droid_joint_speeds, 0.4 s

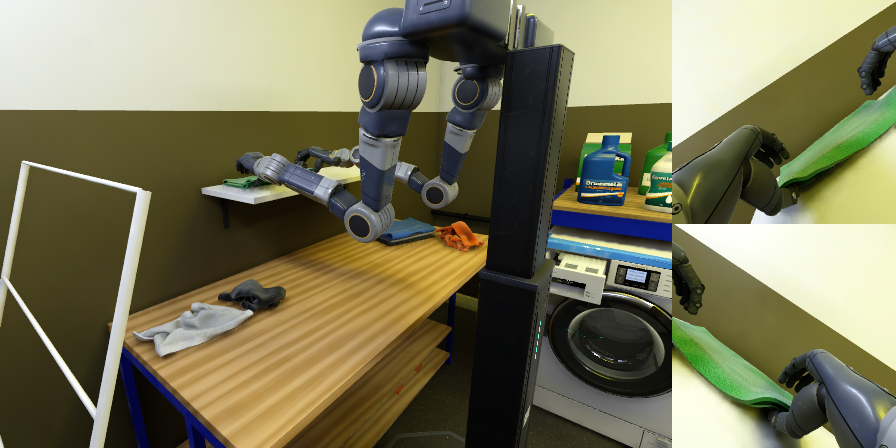R joints 6 23 -12 83 34 -20 -28, 682 -114 1185, 74 21 -64, 62 18 77, 38, tips 15 20 124, 21 73 125, 4 74 125, -13 74 122, -27 76 109. L joints -24 23 29 86 40 -28 -48, 671 116 1187, 73 -21 -65, -62 17 -76, 38, tips 15 -20 124, 21 -73 125, 4 -73 125, -13 -74 122, -28 -76 109. Torso joints 800. Base. Camera -299 806 1354, 64 -72 -28, -75 -66 -3

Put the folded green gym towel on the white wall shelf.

[0.01, -0.27, 0.06, 0.41, -0.16, -0.21, 0.10, 0.60, 0.000, 0.000, 0.000, 0.000, 0.000, 0.000, 0.000, 0.000, 0.000, 0.000, 0.000, 0.000, 0.000, 0.000, 0.000, -0.13, -0.28, 0.06, 0.39, -0.20, -0.11, 0.32, 0.61, 0.000, 0.000, 0.000, 0.000, 0.000, 0.000, 0.000, 0.000, 0.000, 0.000, 0.000, 0.000, 0.000, 0.000, 0.000, 0.000, 0.000, 0.000, 0.000]
